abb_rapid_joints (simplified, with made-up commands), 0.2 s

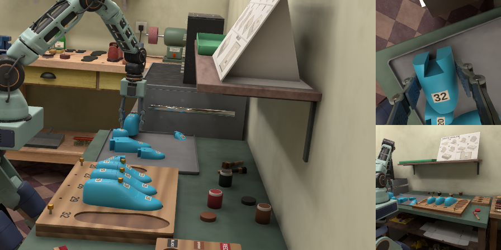R joints -20 39 30 101 -26 47 -23, 399 344 50, 0 0 -100, 100 -7 0, 59. Torso joints 291. Base. Camera 593 -1533 573, 2 97 -26, 100 0 8
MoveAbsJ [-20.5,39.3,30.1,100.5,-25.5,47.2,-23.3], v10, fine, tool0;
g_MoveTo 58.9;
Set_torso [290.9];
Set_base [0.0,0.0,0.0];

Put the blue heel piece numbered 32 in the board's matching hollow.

MoveAbsJ [-16.6,33.4,31.8,102.6,-22.2,50.3,-24.9], v300, fine, tool0;
g_MoveTo 49.2;
Set_base [-0.2,0.0,0.0];
